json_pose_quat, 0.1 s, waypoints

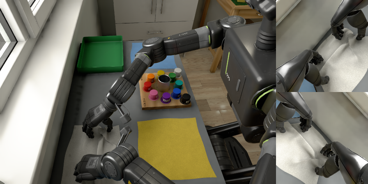R 616 106 20, 1 0 -100, 95 31 1, 52, tips 15 13 124, 21 80 125, 4 80 126, -13 81 122, -27 83 109. L 611 261 19, 1 0 -100, -96 27 -1, 56, tips 15 -11 124, 21 -83 125, 4 -82 125, -12 -82 122, -27 -85 109. Base. Camera 476 502 687, -1 -67 -74, -100 1 0
{"right": {"position": [0.616, 0.106, 0.020], "rotation": [0.001, 0.587, 0.810, 0.004], "gripper": 0.052, "thumb": [0.015, 0.013, 0.124], "index": [0.021, 0.080, 0.125], "middle": [0.004, 0.080, 0.126], "ring": [-0.013, 0.081, 0.122], "little": [-0.027, 0.083, 0.109]}, "left": {"position": [0.611, 0.261, 0.019], "rotation": [0.002, -0.602, 0.798, -0.002], "gripper": 0.056, "thumb": [0.015, -0.011, 0.124], "index": [0.021, -0.083, 0.125], "middle": [0.004, -0.082, 0.125], "ring": [-0.012, -0.082, 0.122], "little": [-0.027, -0.085, 0.109]}, "base": [0.000, 0.000, 0.000]}

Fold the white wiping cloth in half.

{"right": {"position": [0.616, 0.106, 0.013], "rotation": [0.000, 0.587, 0.809, -0.001], "gripper": 0.053, "thumb": [0.015, 0.014, 0.124], "index": [0.022, 0.081, 0.127]}, "left": {"position": [0.611, 0.261, 0.013], "rotation": [-0.001, -0.602, 0.799, -0.002], "thumb": [0.014, -0.011, 0.124]}}
